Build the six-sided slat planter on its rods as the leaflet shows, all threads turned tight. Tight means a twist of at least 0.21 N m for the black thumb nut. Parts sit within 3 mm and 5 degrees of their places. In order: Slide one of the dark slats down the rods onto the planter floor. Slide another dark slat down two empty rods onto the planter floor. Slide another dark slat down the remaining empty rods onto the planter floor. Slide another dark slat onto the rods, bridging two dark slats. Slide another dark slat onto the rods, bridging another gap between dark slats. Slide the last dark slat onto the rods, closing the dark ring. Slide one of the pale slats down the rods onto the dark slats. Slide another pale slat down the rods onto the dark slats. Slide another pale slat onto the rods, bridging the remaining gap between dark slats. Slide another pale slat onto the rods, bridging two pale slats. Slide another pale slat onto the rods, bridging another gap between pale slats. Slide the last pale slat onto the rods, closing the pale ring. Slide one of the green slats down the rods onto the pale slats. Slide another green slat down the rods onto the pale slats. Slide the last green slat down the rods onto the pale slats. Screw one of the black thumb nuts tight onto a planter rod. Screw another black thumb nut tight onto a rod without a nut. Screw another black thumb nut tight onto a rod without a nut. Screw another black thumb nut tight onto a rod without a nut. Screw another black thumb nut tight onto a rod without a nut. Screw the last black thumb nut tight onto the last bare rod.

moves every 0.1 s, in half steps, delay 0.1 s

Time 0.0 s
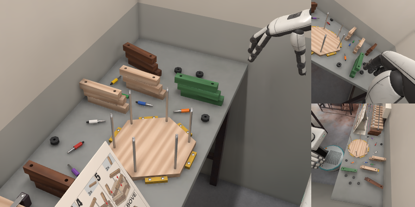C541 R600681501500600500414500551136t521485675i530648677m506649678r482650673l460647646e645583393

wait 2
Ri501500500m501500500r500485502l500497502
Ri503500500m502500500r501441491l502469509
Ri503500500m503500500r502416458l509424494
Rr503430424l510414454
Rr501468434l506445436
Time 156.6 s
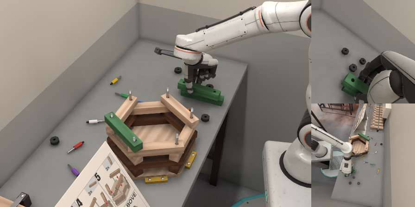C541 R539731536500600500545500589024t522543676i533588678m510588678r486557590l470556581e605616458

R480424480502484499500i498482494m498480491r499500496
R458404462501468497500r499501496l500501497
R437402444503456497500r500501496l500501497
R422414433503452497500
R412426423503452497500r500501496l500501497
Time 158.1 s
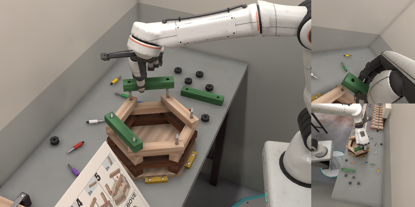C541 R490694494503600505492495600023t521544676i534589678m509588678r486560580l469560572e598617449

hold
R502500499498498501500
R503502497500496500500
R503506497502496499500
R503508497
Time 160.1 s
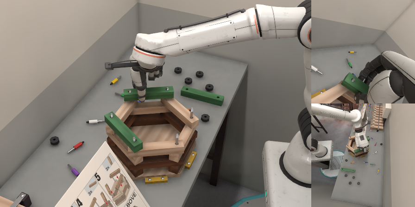C541 R490704494501600502490499599023t521544676i534588678m509588678r486561579l469560572e598617450

R503508501498500501500
hold
hold
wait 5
R503500501t501526492i498487496m499485494
Rt500508498i499496499m500495498
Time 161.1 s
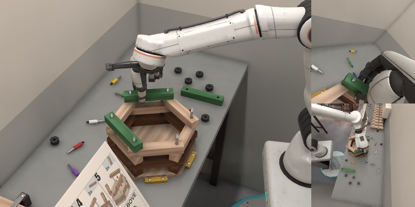C541 R490706494501600501490499599023t521544676i534588678m509588678r486561579l469560572e598617450

Rt500499500i500501500m500501500
R502496499t500499500i500502500
R502494499t500499500i500502500m500502500
R503490501t500499500i500502500m500502500
R503478501t500495500i500506500m500507500r500499502l500499502
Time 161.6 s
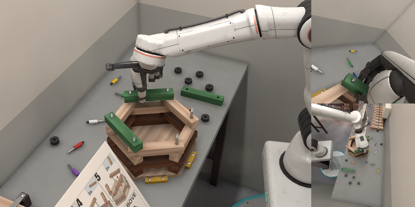C541 R491706494501600501490499599029t521541677i533591678m509590678r486561579l469560572e598617450

R506464504500502500500t500491500i500509500m500509500r500498506l501498505
R523452517500514500500t500493500i500507500r500495507l502496506
R547450536500528500500t500497500r500498508l501499505
R573470559498542501500l500500505
R590498571498548501500r500500506l500500504
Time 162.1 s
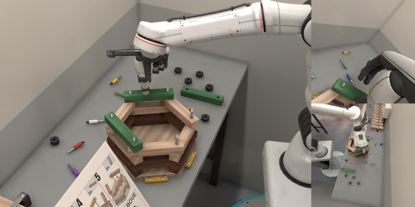C541 R495696498500600501500499600046t521533677i533600678m509600678r486557587l470556578e601616450

R599522579500546500500r500500503
R598536577499538498500r500500503l500500502
R598548575499528498500r500500502l501500502
R593556573501520497500
R589566569l501499501
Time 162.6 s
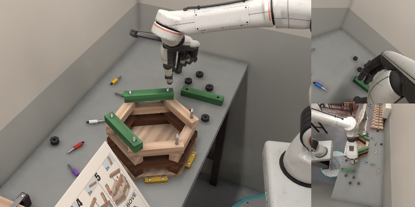C541 R520702517499600499536502593046t521533677i533600678m509600678r486558593l469556583e608614453

R584576565l500499501
R573582554
R559584544
R537568527
R519550512
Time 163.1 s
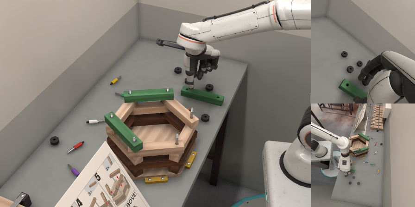C541 R540722533499600499540501592046t521533677i533600678m509600678r486557594l469555585e612614454

R507526502
R502510499
hold
hold
hold
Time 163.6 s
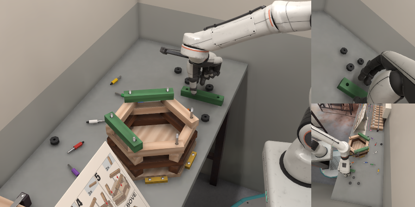C541 R542729534500600500540500592046t521533677i533600678m509600678r486557594l469555585e610614456

hold
hold
R500500500
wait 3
R502518499500502500500t500506500i500495500m500494500
R502538499
R500542500500502500500i500495500m500494500
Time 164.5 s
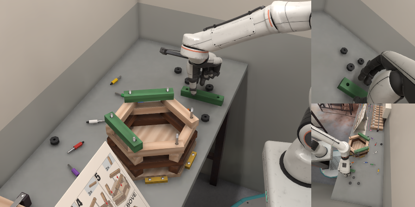C541 R542731534500600500540500591043t521534677i533599678m509599678r486557594l469555585e609614456

R500532500501502502500t500505500i500495500m500494499
R500518500t500505500i500495500m500494500
R502508499t500505500i500495500m500494500
R502502499t501500500i500495500m500500499
Rt500502499i500499500m500498499
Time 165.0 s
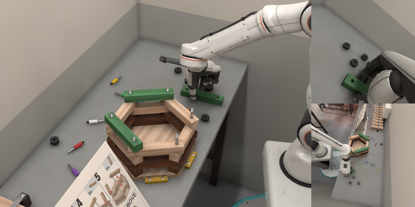C541 R542738535499600500542500591028t521541677i534590678m509590679r486557594l469555585e605615458

Rt501517496i499494498m500492497r500500498l501500498
Rt503531490i498488496m499485495r500500496l501501496
Rt504541485i497482494m499481492r500500496
Rr500500496l501501496
R500496500t504539485i497481493m499480491r500500496l501501497
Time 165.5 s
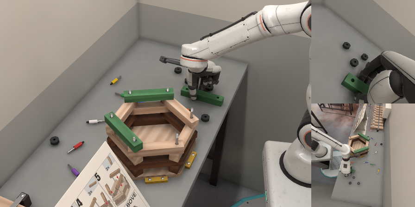C541 R542739534499600500542500591024t521544676i533589678m509589678r486557590l470556581e605615458

R500480500r500500496l501501497
R501458497r500501496l500501497
R505432492
R510414479500504500500r499501496l500501497
R519404453500522500500
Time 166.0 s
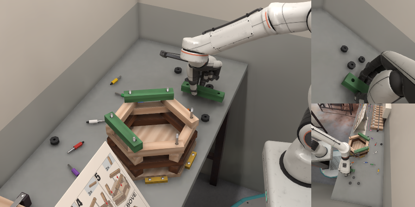C541 R542731534499600500542500591023t521544677i533589678m509588678r486558585l470558576e610614456

R526412425499542498500r499501497l500501497
R523420400499556496500
R517430389499562496500r500502498l500501498
R505440385497568497500
R495446382496572495500
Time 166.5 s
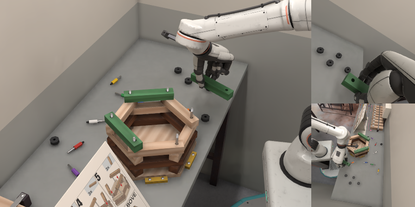C541 R548708513499600502572499569023t521544677i533589678m509588678r486559581l469559573e618613449

R480454382494572496500r500502499
R469458381494574496500
R455464384494578496500
R446472392492576496500
R436480400493572498500
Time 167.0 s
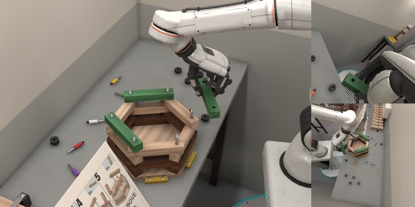C541 R542695482502600501600498508023t521544677i533589678m509588678r486561579l469560572e606615451

R434490413494566500500
R448504440494548500500
R469514469496526499500
R487510488496512501500
R497502497
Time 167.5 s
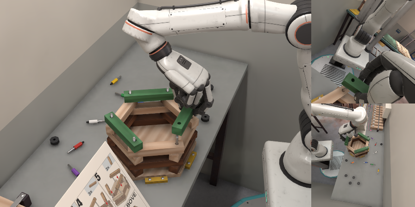C541 R527694462504600498591495459023t521544677i533589678m509588678r486561579l469560572e592619453

hold
hold
R503502501496498501500
R501504502496496501500t503538485m499481492
R501508502498496501500
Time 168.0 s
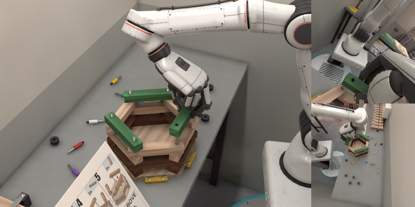C541 R527694462503600496591496458023t521544677i533589678m509588678r486561579l469560572e592619454

R500510500
R502510499
R503510501
R503510501
R501510502
